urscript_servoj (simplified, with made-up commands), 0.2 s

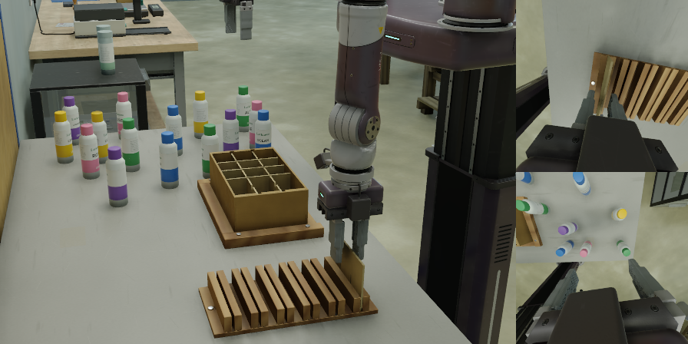R joints 60 14 42 94 0 31 -60, 239 -499 302, 0 0 -100, 0 -100 0, 94. L joints 20 52 42 83 3 2 58, 370 300 80, 0 0 -100, 99 -16 0, 28. Torso joints 950. Base. Camera 906 1162 625, -37 -85 -37, -92 40 0
right: servoj([1.0500, 0.2364, 0.7243, 1.6341, -0.0008, 0.5480, -1.0495])
right: rq_move(0)
left: servoj([0.3465, 0.9145, 0.7310, 1.4560, 0.0478, 0.0342, 1.0193])
left: rq_move(180)
set_torso([0.950])
set_base([0.000, 0.000, 0.0000])

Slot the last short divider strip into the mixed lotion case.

right: servoj([1.0491, 0.2372, 0.7241, 1.6334, -0.0013, 0.5484, -1.0481])
left: servoj([0.3456, 0.9176, 0.7246, 1.4594, 0.0320, 0.0354, 1.0362])
left: rq_move(248)
set_base([0.000, 0.000, -0.0001])
